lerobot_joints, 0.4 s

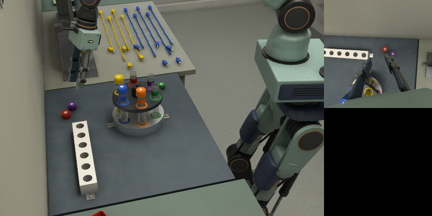R joints 8 50 11 72 2 44 -34, 713 26 162, 26 16 -95, 52 -86 0, 47. Torso joints 421. Camera 463 1125 853, -2 -80 -59, -100 3 -1
{"j1.pos": 7.9, "j2.pos": 49.8, "j3.pos": 10.8, "j4.pos": 72.3, "j5.pos": 1.7, "j6.pos": 43.7, "j7.pos": -34.2, "grip.pos": 34, "t1.pos": 421.1}

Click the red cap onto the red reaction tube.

{"j1.pos": 17.1, "j2.pos": 63.2, "j3.pos": 20.4, "j4.pos": 64.2, "j5.pos": 3.5, "j6.pos": 36.5, "j7.pos": -53.0, "grip.pos": 34, "t1.pos": 421.1}
